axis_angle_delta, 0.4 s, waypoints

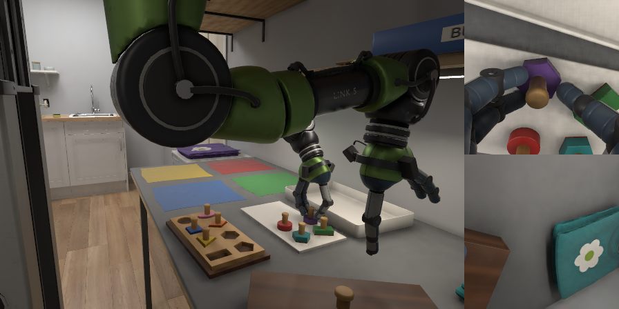R 482 -221 947, 48 0 -88, 88 0 48, 126, tips 0 -75 146, 12 74 147, -12 74 147. L 544 63 841, 0 0 -100, 14 -99 0, 24, tips 0 21 145, 12 -20 146, -12 -20 147. Base. Camera 26 -508 1147, 43 88 -20, 90 -43 1

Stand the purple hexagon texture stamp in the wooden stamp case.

right position: 0.0 0.0 0.0
left position: 0.0 0.0 0.0; gripper: 1.3; thumb: 0.0 -0.6 0.0; index: 0.0 0.6 0.0; middle: 0.0 0.7 0.0
